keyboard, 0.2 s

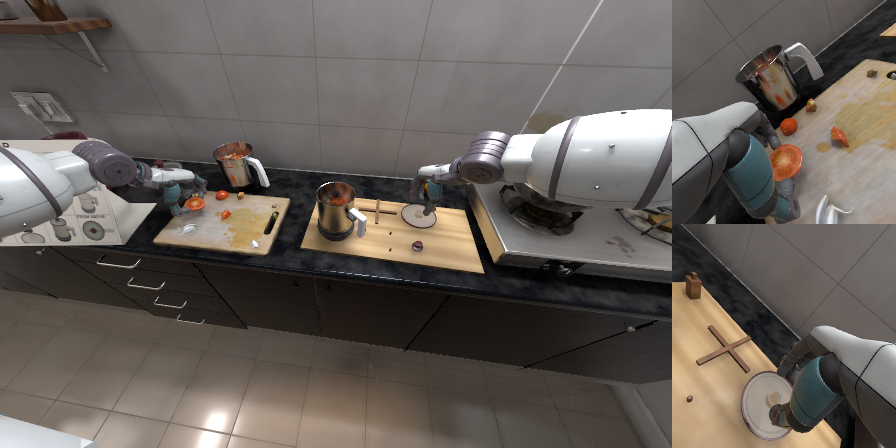R 273 472 532, 0 100 0, -18 0 98, 46, tips 21 25 153, 34 91 154, 9 91 155. L -468 497 551, 0 100 1, -27 0 -96, 30, tips 24 -23 137, 24 -92 136, 8 -55 84. Base. Head 10 47. Camera 547, 0 73 68, 100 0 0

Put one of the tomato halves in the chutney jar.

L> d24 r33 s4 x4 thumb 0 -1 -2 index 0 1 0
